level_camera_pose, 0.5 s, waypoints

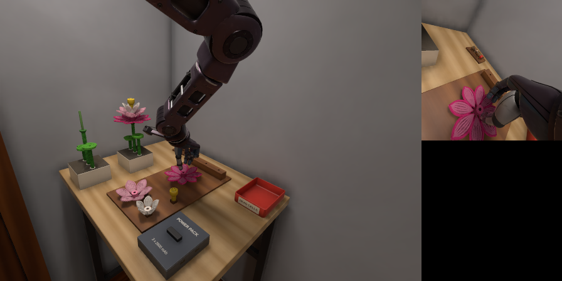R -64 334 592, 0 100 0, 43 0 90, 27, tips 12 19 105, 20 59 105, 5 59 105, -8 34 56, -18 32 50. Base. Camera 402, 3 38 92, 100 -7 0
R484583398500600500543500590027t500500500i500500500m500500500r500500500l500500500 B500500500

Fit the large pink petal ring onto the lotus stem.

R484588398499600500542500591027r500501499
